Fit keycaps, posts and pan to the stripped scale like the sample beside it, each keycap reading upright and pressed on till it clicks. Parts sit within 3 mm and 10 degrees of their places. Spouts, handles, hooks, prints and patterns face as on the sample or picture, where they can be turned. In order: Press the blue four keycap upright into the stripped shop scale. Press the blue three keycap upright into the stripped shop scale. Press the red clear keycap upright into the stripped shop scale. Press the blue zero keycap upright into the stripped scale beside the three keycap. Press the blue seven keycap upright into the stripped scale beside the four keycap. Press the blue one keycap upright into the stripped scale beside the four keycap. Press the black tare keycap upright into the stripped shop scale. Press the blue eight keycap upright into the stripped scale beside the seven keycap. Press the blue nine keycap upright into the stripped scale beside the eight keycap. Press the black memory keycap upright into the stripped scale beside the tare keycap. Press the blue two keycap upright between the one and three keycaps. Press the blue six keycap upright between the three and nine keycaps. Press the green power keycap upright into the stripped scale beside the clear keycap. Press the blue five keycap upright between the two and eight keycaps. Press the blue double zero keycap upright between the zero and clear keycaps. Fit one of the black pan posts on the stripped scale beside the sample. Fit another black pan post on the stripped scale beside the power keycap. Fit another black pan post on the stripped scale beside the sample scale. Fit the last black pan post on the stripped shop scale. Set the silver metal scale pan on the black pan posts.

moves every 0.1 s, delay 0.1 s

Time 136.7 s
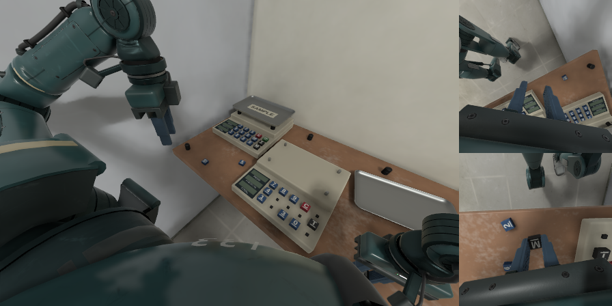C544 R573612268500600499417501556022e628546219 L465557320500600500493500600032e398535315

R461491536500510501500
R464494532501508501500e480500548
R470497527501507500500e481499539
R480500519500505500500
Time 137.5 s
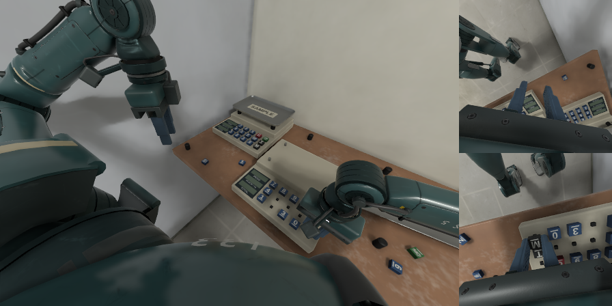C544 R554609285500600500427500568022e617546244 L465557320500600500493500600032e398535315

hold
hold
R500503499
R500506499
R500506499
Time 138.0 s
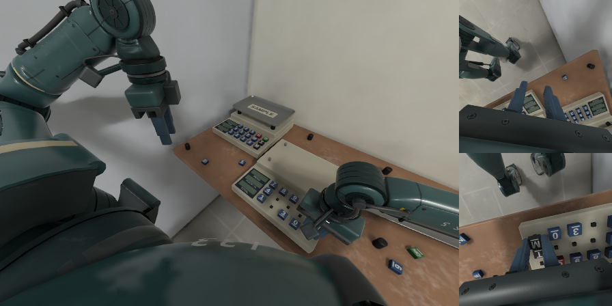C544 R554610285500600500427500568022e617547244 L465557320500600500493500600032e398535315

R500505500
R500506500
R500507500
R500508500
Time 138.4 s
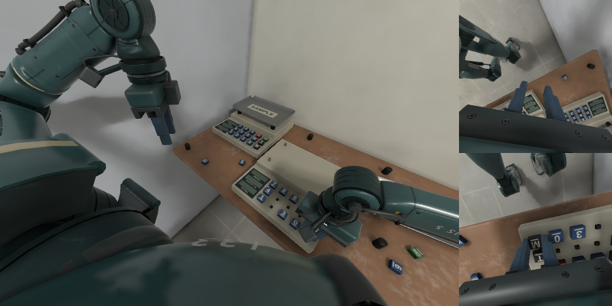C544 R554613285500600500427500568022e617548244 L465557320500600500493500600032e398535315

R500510500
R501512500
R501514500
R501515500
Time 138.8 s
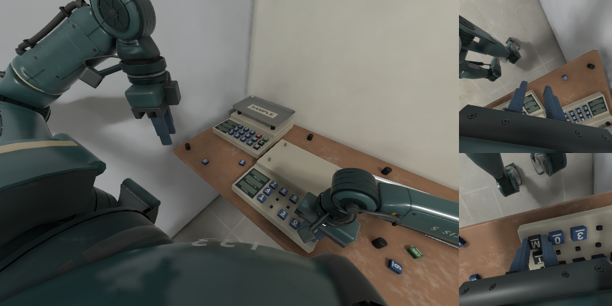C544 R554613285500600500427500568022e617549245 L465557320500600500493500600032e398535315

R501514500
R501507500
R501501500
R500499500
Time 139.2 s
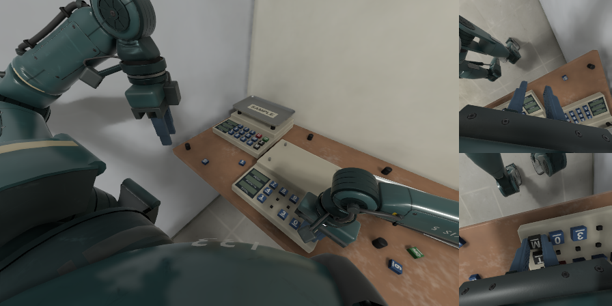C544 R554613285500600500427500568022e617549244 L465557320500600500493500600032e398535315

hold
hold
hold
R500499500500500500510
R500499500500500500504
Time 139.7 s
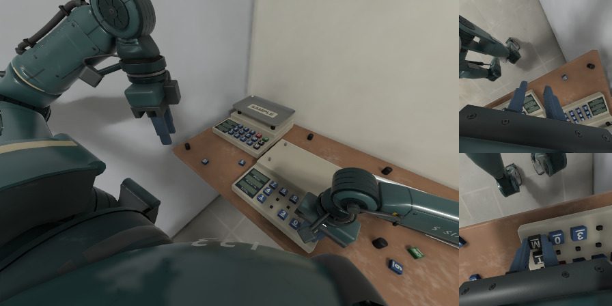C544 R554613285500600500427500568022e616549244 L465557320500600500493500600032e398535315

R500498500
R501494499
R502490497500502500506
R508491491500510500500
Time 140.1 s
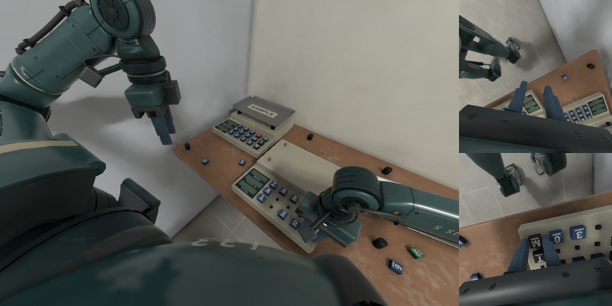C544 R554611284500600500427500568027e617547244 L465557320500600500493500600032e398535315

R515494483500518500500
R522499474500526500500
R527503469500532500500
R529506466500534500500
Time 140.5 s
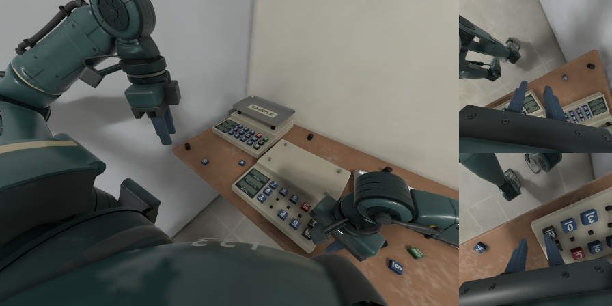C544 R562609276500600500452500588032e624547230 L465557320500600500493500600032e398535315

R529508466499534500500
R528510466499534500500
R527511468500533500500e507500448
R524511472500528500500e503498454
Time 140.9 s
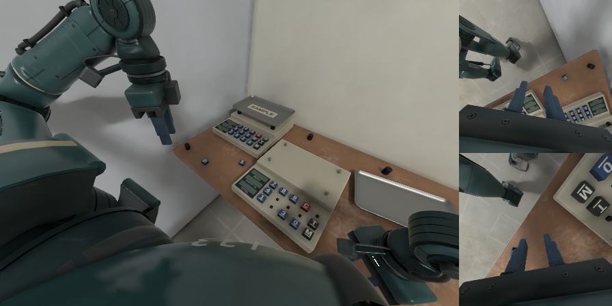C544 R574613261500600500503500600032e629548207 L465557320500600500493500600032e398535315

R519510478500522500500e500498464
R512509486500515500500
R507508492499508500500
R503505496499503500500
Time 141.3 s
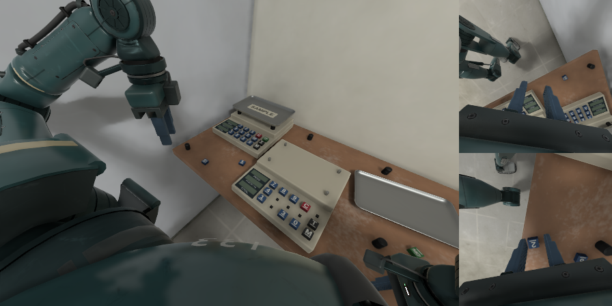C544 R582617252500600500533500595032e629548195 L465557320500600500493500600032e398535315

hold
hold
hold
R502502499500501500500
R504504497
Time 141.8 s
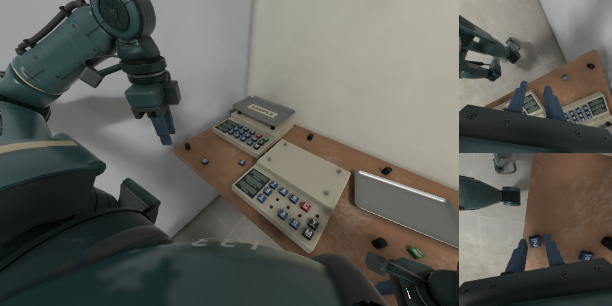C544 R583619251500600500535501594032e629548195 L465557320500600500493500600032e398535315

R505505496500501500500
R505507496500502499500
R503509497
R501509499
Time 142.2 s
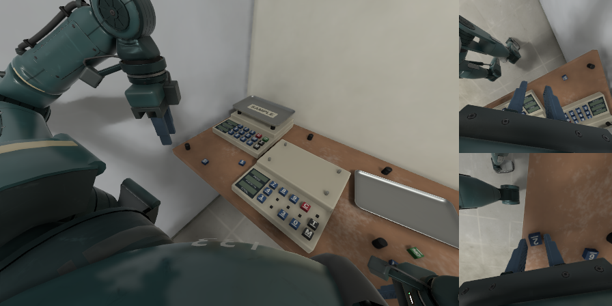C544 R584621250500600500537500593032e629549192 L465557320500600500493500600032e398535315

R500507500
R500504500
R500502500
hold
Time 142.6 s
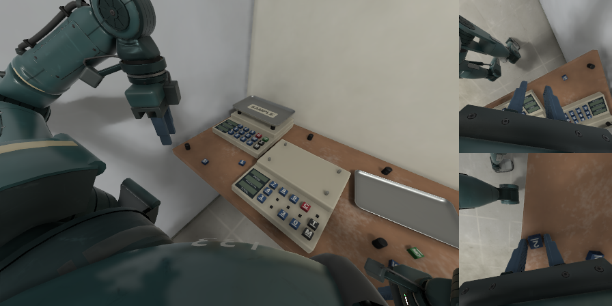C544 R584624250500600500537500593032e629550192 L465557320500600500493500600032e398535315

hold
R500500500500500500478
hold
hold
hold
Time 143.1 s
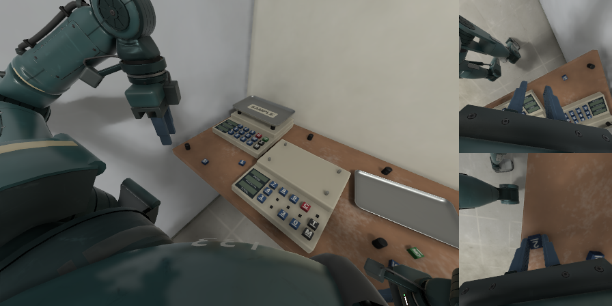C544 R584624250500600500537500593022e629550193 L465557320500600500493500600032e398535315

hold
hold
R500495500
R498489502500499500500
R493483507500495500500
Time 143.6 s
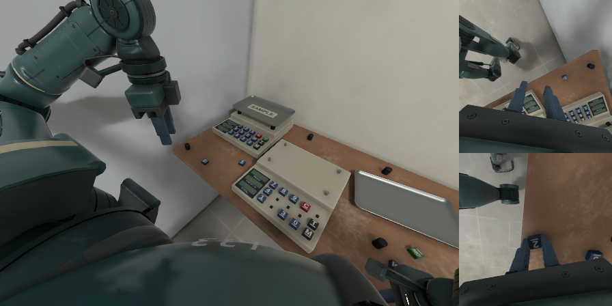C544 R584621250500600500536500593022e629549193 L465557320500600500493500600032e398535315

R487480514500491500500
R480479522500487500500
R475481527500484501500
R473484529500482501500
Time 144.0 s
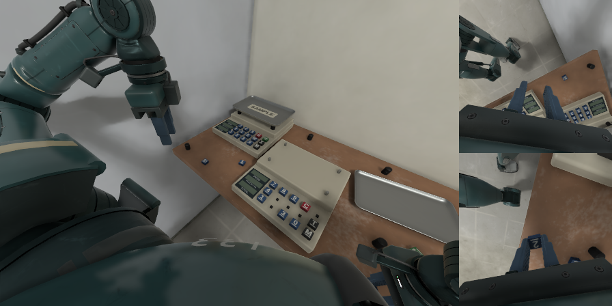C544 R574612261500600500514500599022e629548207 L465557320500600500493500600032e398535315

R472487530500481500500e493496551
R472489530501481500500e489493550
R472491530501481500500e486494547
R472492530500481500500e483497545
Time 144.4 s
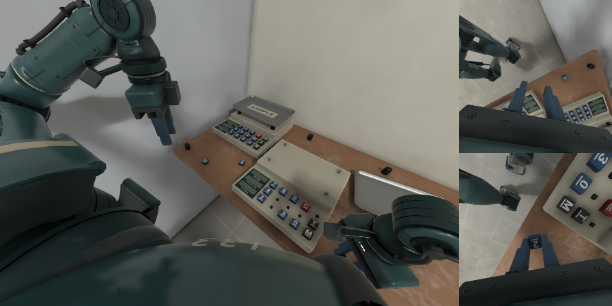C544 R563607272500600500488500599022e625546229 L465557320500600500493500600032e398535315

R472493530500481500500
R472494530500482500500
R472495530501482501500
R472497531501481501500
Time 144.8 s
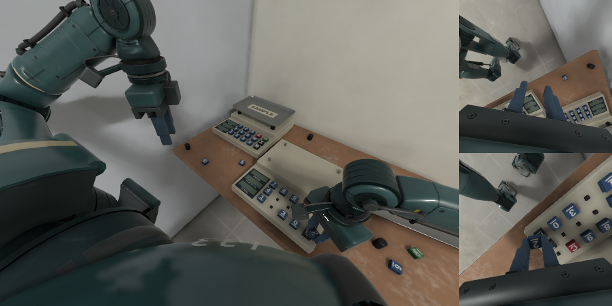C544 R549605287500600500457500590022e615545247 L465557320500600500493500600032e398535315

R473499530501481500500
R473501529501482500500
R474503528500483500500
R478506524500485500500
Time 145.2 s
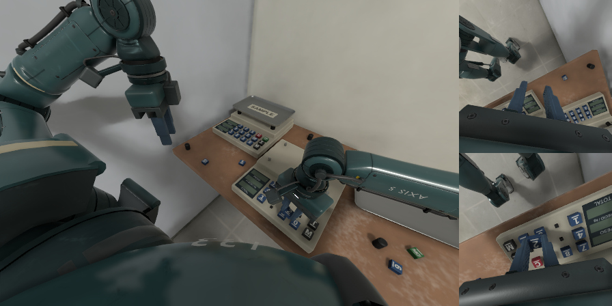C544 R539605299500600500436500577022e603546260 L465557320500600500493500600032e398535315

R482509519501488500500
R489511512501493500500
R495510506500497500500
R499506502
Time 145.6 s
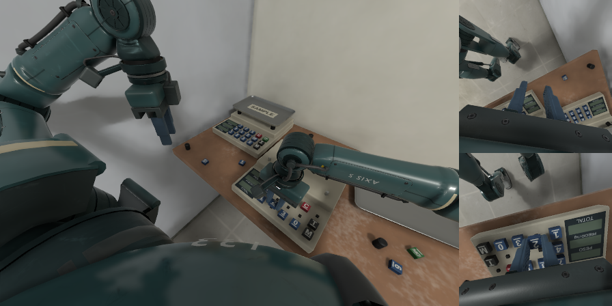C544 R533609304500600500427500569022e597548265 L465557320500600500493500600032e398535315

hold
hold
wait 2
R500502500
R500504500
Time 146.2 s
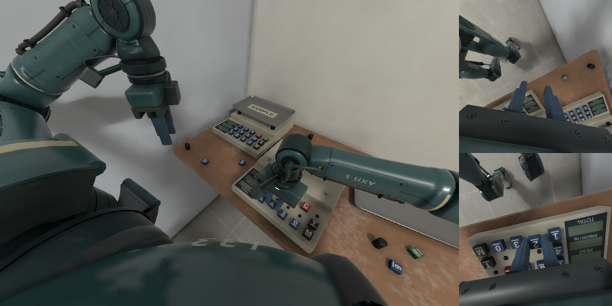C544 R533610305500600500427500569022e597548265 L465557320500600500493500600032e398535315

R500505500500499500500
R500505500
R500506500
R500507500
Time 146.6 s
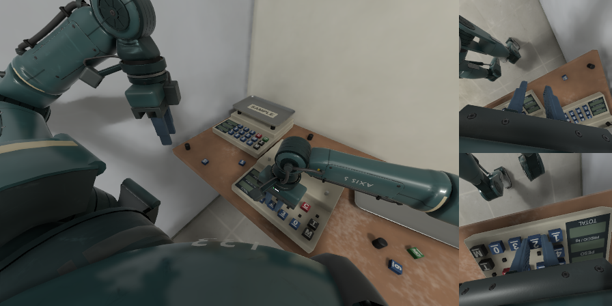C544 R533612305500600500427500568022e596549265 L465557320500600500493500600032e398535315

R500508500
R500509500
R500512500
R500514500
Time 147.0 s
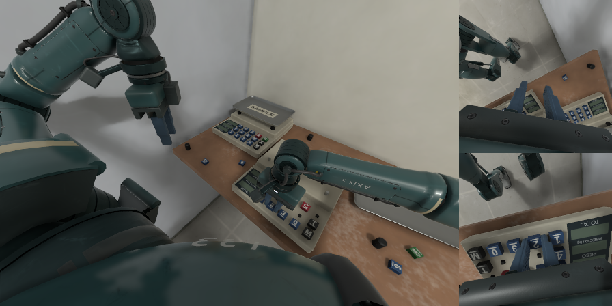C544 R533614305500600500427500568022e596550265 L465557320500600500493500600032e398535315

hold
R500513500
R500507500
R500500500
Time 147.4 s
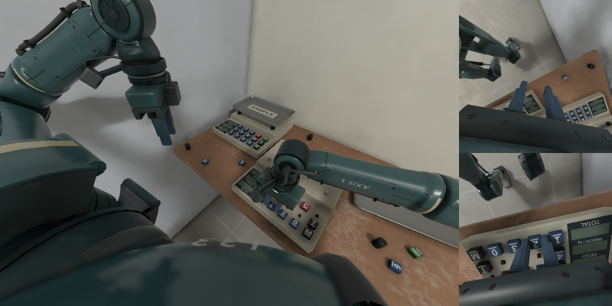C544 R533613305500600500427500568022e596550265 L465557320500600500493500600032e398535315

R500498500
hold
hold
hold
R500499500
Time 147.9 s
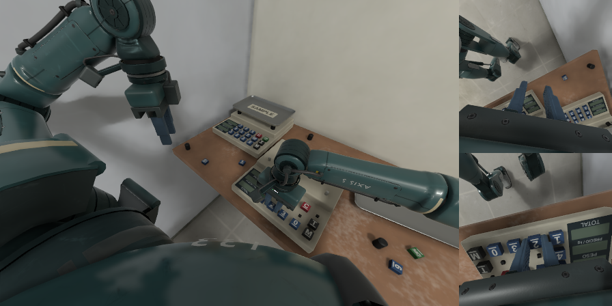C544 R533613305500600500427500568022e596550265 L465557320500600500493500600032e398535315

R500499500500500500510
R500500500500500500504
hold
hold
R500499500
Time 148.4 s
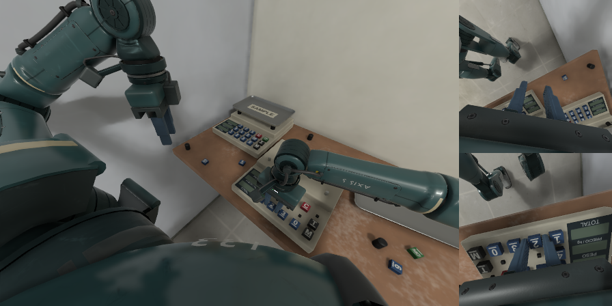C544 R533613305500600500427500568026e596550265 L465557320500600500493500600032e398535315

R500494500
R501488499500501500506
R508482496500505500500
R518479491500511500500
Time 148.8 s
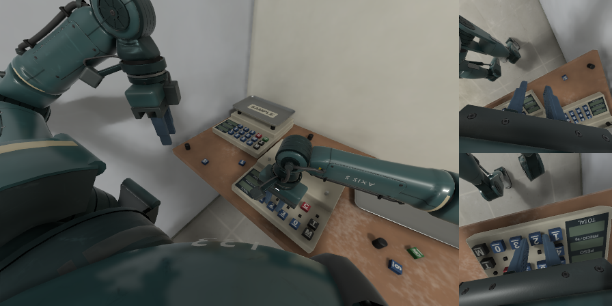C544 R535608304500600500429500570032e598547264 L465557320500600500493500600032e398535315

R534485483500520500500
R549494475500529500500
R555500472500533501500
R556502472500534501500
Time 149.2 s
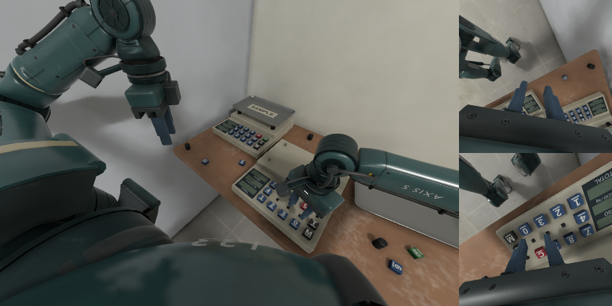C544 R554604294500600501462499593032e614545248 L465557320500600500493500600032e398535315

R556504472499534500500
R557506472499533500500
R557508472499533500500
R556509472499533500500
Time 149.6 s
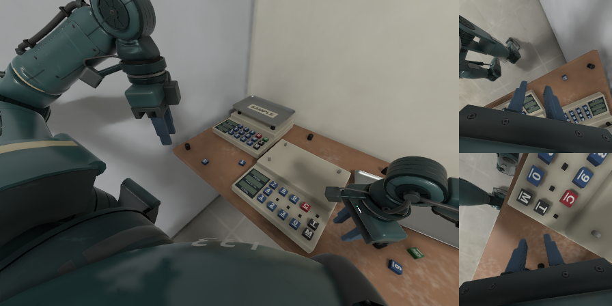C544 R579607282499600500513500599032e626546223 L465557320500600500493500600032e398535315

R555511472500533499500e510497447
R552514473500531499500
R544516478500526500500
R534518483499520500500
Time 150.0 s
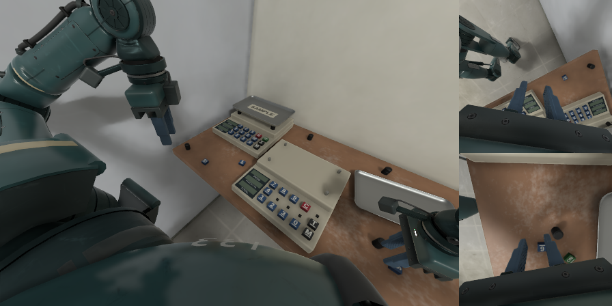C544 R603614270499600500560500580032e629546202 L465557320500600500493500600032e398535315

R521515490499512500500
R510512495500505499500
R503507499
R500502500500500500500
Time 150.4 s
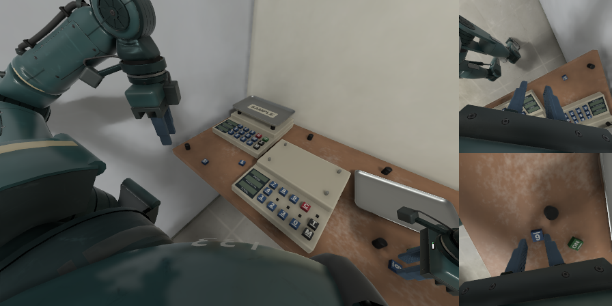C544 R608618268500600500566500575032e629547197 L465557320500600500493500600032e398535315

R500500500
hold
hold
R500504502
R501508503
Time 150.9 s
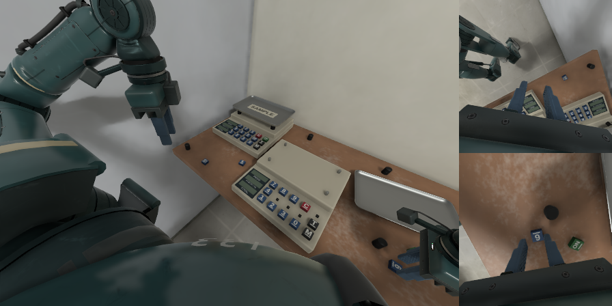C544 R608618268500600500566500575032e629548198 L465557320500600500493500600032e398535315

R501510503
R500510502
R500508501
R500506500
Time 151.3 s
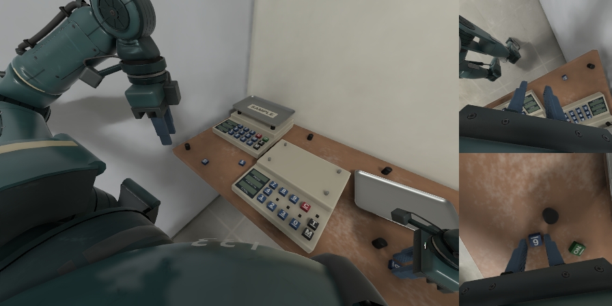C544 R608623269500600500566500575032e629549199 L465557320500600500493500600032e398535315

hold
hold
R500500500500500500478
hold
